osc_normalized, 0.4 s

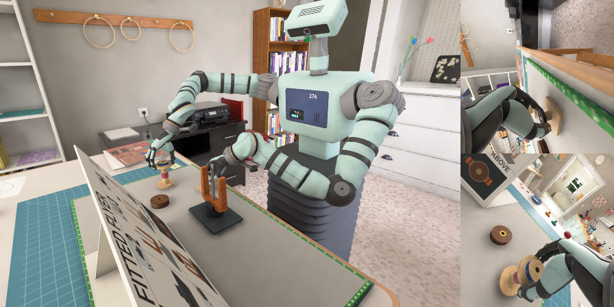R 603 -197 99, 0 0 -100, 100 -1 0, 52, tips 13 6 105, 18 70 105, 3 70 105. L 500 -87 41, 71 -1 -71, 1 100 0, 14, tips 13 -21 104, 14 -58 105, 5 -37 57. Base. Camera 851 541 426, -55 -75 -37, -80 60 -3

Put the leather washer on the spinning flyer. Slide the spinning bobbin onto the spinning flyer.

[-0.005, 0.018, 0.185, 0.000, 0.000, 0.000, 0.07, 0.000, 0.000, 0.000, 0.000, 0.000, 0.000, 0.000, 0.000, 0.000, 0.004, 0.024, 0.188, 0.000, 0.000, 0.000, 1.00, 0.000, 0.000, 0.000, 0.000, 0.000, 0.000, 0.000, 0.000, -0.009, 0.000, 0.000, 0.000]
